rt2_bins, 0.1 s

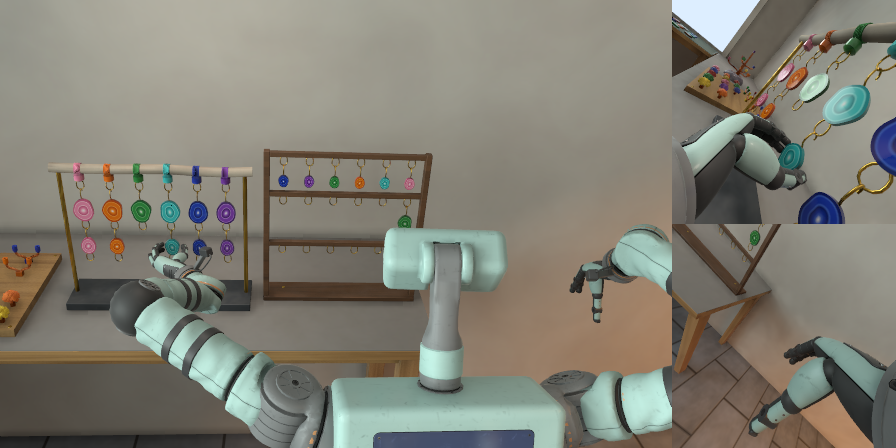R 386 -358 1024, 0 0 -100, 100 0 0, 81, tips 13 -10 103, 18 89 104, 3 90 105. L 718 493 948, 100 -1 0, -1 -100 0, 37, tips 13 -14 105, 18 -64 106, 3 -64 105. Base. Camera -585 250 1707, 88 -9 -47, -8 -100 6

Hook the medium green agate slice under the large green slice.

0 128 128 128 128 128 128 0 128 128 128 128 128 128 128 128 128 127 128 128 128 128 128 140 128 128 128 128 128 128 128 128 128 128 128 128
